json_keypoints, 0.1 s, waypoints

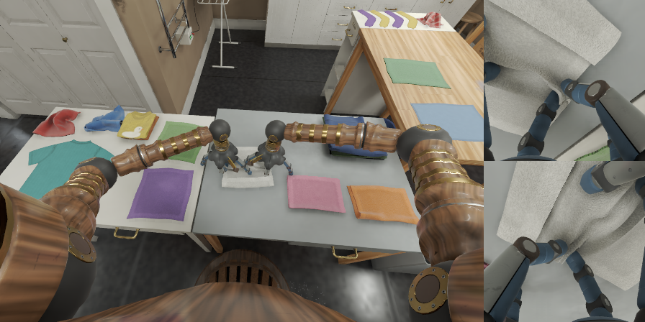R 599 -77 819, 0 1 -100, 99 -13 0, 3, tips 0 -8 177, 116 0 177, 1 14 178, -116 0 177. L 584 130 820, 0 0 -100, -99 13 0, 1, tips 0 6 179, 123 0 174, 0 -15 179, -117 0 177. Base. Head 5 58. Camera 105 6 1673, 52 5 -85, 9 -100 0
{"right": {"points": [598.7, -77.4, 939.2, 587.5, -75.1, 819.2, 610.1, -78.1, 819.2], "thumb": [0.0, -7.9, 177.4], "index": [116.2, -0.3, 176.7], "middle": [1.0, 14.5, 177.8], "ring": [-116.1, 0.0, 177.0]}, "left": {"points": [583.6, 130.2, 940.5, 573.3, 131.8, 820.5, 594.1, 129.0, 820.5], "thumb": [0.0, 6.0, 179.0], "index": [122.7, -0.4, 174.2], "middle": [-0.3, -14.5, 179.1], "ring": [-116.5, 0.0, 176.6]}, "base": [0.0, 0.0, 0.000], "head": [0.087, 1.013]}

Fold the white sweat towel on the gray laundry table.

{"right": {"points": [599.1, -77.3, 935.6, 589.0, -75.2, 815.7, 608.8, -77.9, 815.6], "thumb": [0.0, 21.3, 154.7], "index": [115.5, -0.3, 177.3], "middle": [0.0, -27.2, 143.2], "ring": [-116.5, 0.0, 176.6]}, "left": {"points": [583.7, 130.3, 937.9, 573.7, 131.8, 817.9, 593.6, 129.1, 817.9], "thumb": [0.0, -26.9, 154.0], "index": [119.8, -0.4, 175.7], "middle": [0.5, 31.5, 141.1], "ring": [-115.9, 0.0, 176.9]}, "base": [-0.1, -0.7, 0.000], "head": [0.069, 1.015]}
